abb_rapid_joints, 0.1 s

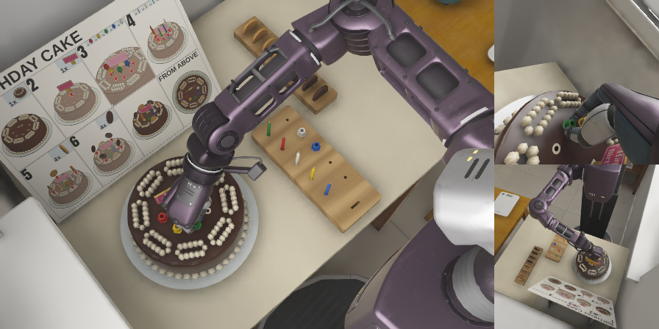R joints 87 21 -111 101 104 -33 -34, 398 87 113, 0 5 -100, -19 98 5, 2, tips 13 28 104, 13 48 106, 6 38 52, -9 36 47, -18 35 43. Torso joints 652. Base. Camera 140 213 991, 28 -28 -92, -72 -70 -1
MoveAbsJ [86.5,21.1,-111.2,101.0,104.4,-32.5,-34.3], vmax, fine, tool0;
g_MoveTo 2.4;
Set_thumb [12.9,28.0,104.0];
Set_index [13.3,47.8,105.9];
Set_middle [5.7,38.2,52.4];
Set_ring [-8.7,36.0,47.1];
Set_little [-18.3,35.0,42.7];
Set_torso [652.4];
Set_base [0.0,0.0,0.0];

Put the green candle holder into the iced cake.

g_MoveTo 6.0;
Set_thumb [14.0,24.7,104.1];
Set_index [13.3,51.0,106.0];
Set_middle [5.6,37.7,52.6];
Set_ring [-8.8,36.2,47.0];
Set_little [-18.0,35.0,42.6];
Set_base [-0.1,0.2,0.0];
